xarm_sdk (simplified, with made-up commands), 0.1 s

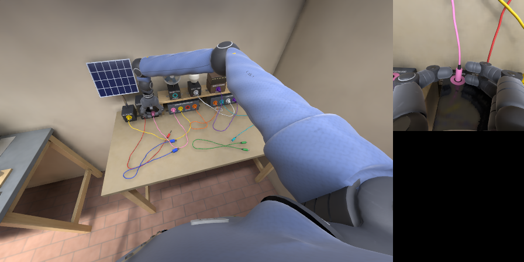R 903 98 896, 11 7 -99, -3 100 7, 25, tips 0 -24 158, 15 22 160, -15 24 160. Base. Head -15 49. Camera 134 -23 1551, 63 -17 -76, -26 -97 0
arm.set_servo_cartesian([903.3, 98.4, 896.0, 176.1, 6.2, -178.9])
arm.set_gripper_position(138)
arm.move_thumb(0.0, -24.0, 158.3)
arm.move_index(15.2, 22.4, 159.7)
arm.move_middle(-15.2, 24.3, 160.2)
base.move(0.0, 0.0, 0.0)
head.move(-14.9, 49.0)

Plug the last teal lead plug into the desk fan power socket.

arm.set_servo_cartesian([884.9, 99.1, 919.6, 176.1, 6.1, -179.4])
arm.set_gripper_position(128)
arm.move_thumb(0.0, -23.7, 158.3)
arm.move_index(15.2, 22.4, 159.5)
arm.move_middle(-15.2, 22.3, 160.2)
base.move(0.1, 0.0, 0.0)
